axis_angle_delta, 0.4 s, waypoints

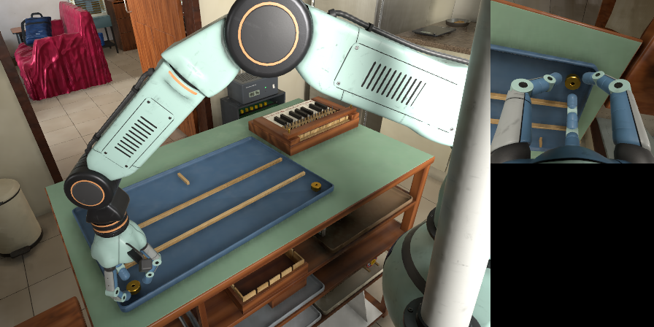R 353 493 856, 0 0 -100, 30 95 0, 38, tips 0 -27 146, 23 13 147, -23 13 146. Base. Camera -159 542 1415, 70 -46 -55, -57 -82 -5

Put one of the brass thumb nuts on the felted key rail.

position: 0.0 0.1 -0.7; rotation: 0.00 0.00 1.00 3.2; gripper: 3.2; thumb: 0.0 0.4 -0.1; index: -0.5 -0.3 -0.2; middle: 0.5 -0.2 -0.2
base: 0.0 0.1 0.0
